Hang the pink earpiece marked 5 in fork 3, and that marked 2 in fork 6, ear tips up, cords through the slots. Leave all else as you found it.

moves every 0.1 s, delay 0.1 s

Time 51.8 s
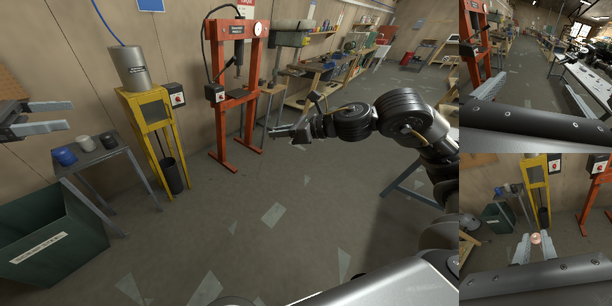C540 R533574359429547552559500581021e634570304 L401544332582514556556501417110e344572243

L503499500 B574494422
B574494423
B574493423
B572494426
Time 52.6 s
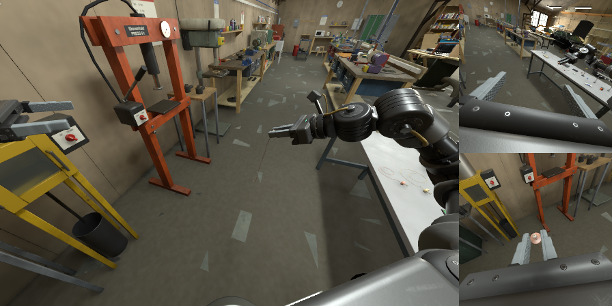C540 R533575359429547552559500581021e634569303 L401544332582515556556500417110e344572242

B549496452
R500499498 B541497461
R500499498 L500499497 B533498469
B526498476
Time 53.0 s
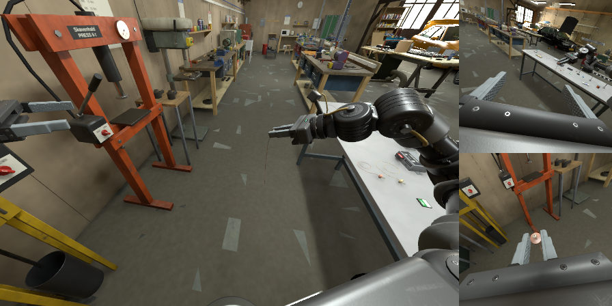C540 R533575358429547552559500581021e634569303 L401544332582515556556500417110e343572241

B518498484
R499499498 L499499497 B509499493
hold
hold
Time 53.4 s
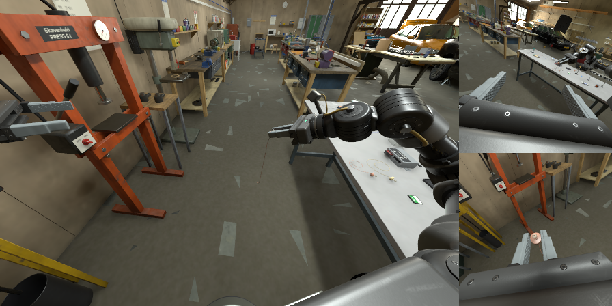C540 R533575359429547552559500581021e633570303 L401544332582515556556500417110e343572241

hold
hold
hold
hold
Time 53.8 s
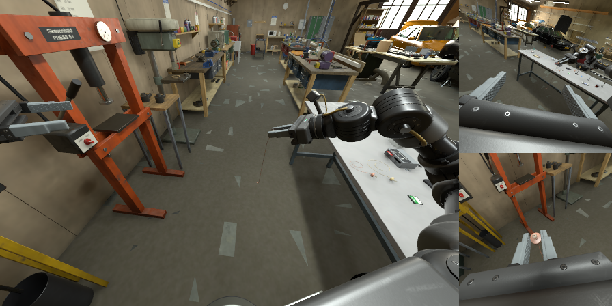C540 R533574359429547552559500581021e633570305 L401544332582515556556501417110e343572242

hold
R499499499
hold
hold
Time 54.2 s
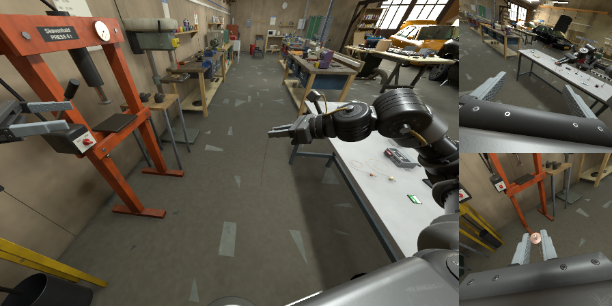C540 R533574359429547552559500581021e633570304 L401544332582515556556500417110e343572242

B500500500
hold
hold
B501500498
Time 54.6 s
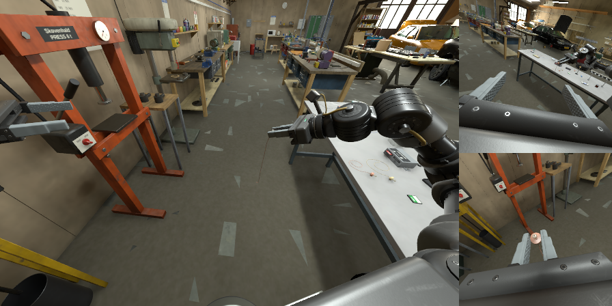C540 R532575359429547552559500581021e633570304 L401544332582515556556500417110e343572242

B503500494
B506500488
B508500483
B511500480
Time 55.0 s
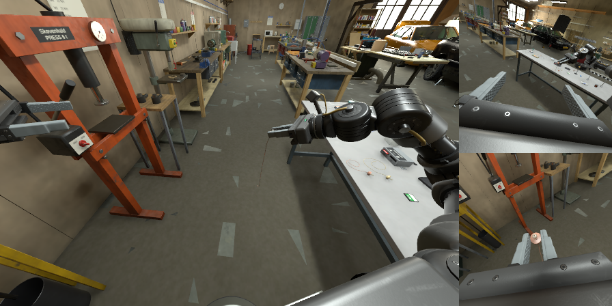C540 R532574359429547552559500581021e633570305 L401544332582515556556501417110e343572242

R501500500 L501500501 B514500475
B516500470
B518500465
L501500501 B520499460
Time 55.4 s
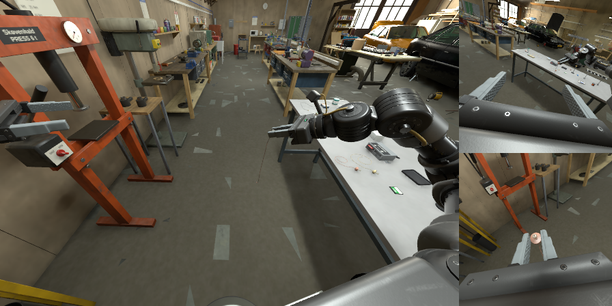C540 R533574359429547552559500581021e633570304 L401544332582515556556501417110e343572242

B522499455
B524499451
B527499448
R501500500 B529499442
